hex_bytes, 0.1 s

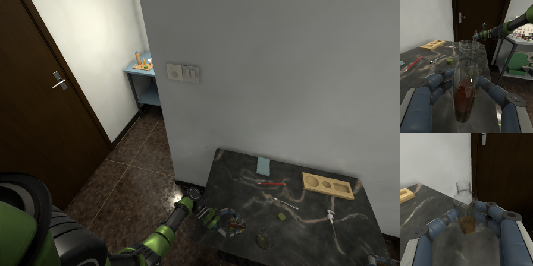R 769 895 98, 88 32 36, 39 -2 -92, 30, tips 0 -24 144, 12 24 147, -12 23 147. L 164 856 250, 96 26 -11, -12 4 -99, 37, tips 0 27 144, 12 -27 147, -12 -27 147. Base. Camera 982, 0 72 69, 100 0 0

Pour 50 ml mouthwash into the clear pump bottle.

7DE7137778C37EB783DFE8008008008008008008008008008046F884C8DF7E7804D32800800800800800800800800800800800800
